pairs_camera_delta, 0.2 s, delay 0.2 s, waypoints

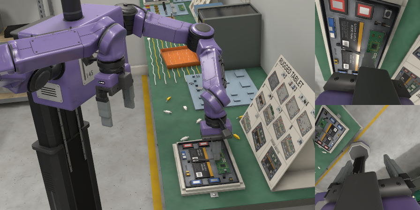R -102 19 1165, 8 88 46, -49 44 -75, 94. L 194 164 1465, 8 88 47, 99 -10 2, 0. Base. Camera 882, -8 -88 -46

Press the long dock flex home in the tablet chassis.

R: position x=+0 y=+0 z=+1 | L: position x=+5 y=+12 z=+6 rotation rx=-0.2 ry=-0.4 rz=-0.5 grip=+1 | base forward=+0 left=+0 turn_left=+0.0
